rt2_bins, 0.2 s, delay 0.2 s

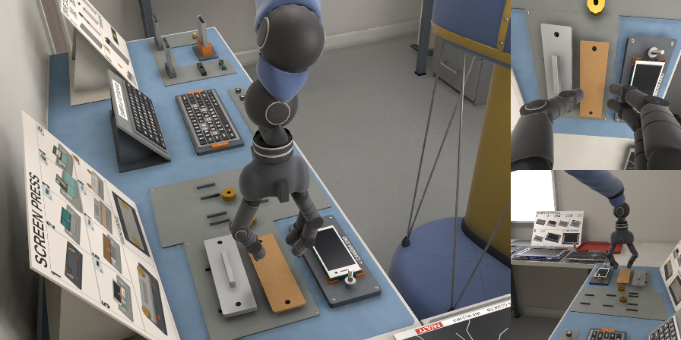R 869 205 68, 3 2 -100, -97 24 -2, 40, tips 0 -32 177, 15 31 178, -15 31 178. Camera 1212 802 703, -38 -73 -57, -86 50 -7

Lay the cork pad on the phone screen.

0 128 128 128 128 128 128 188 128 128 128 128 128 128 128 128 128
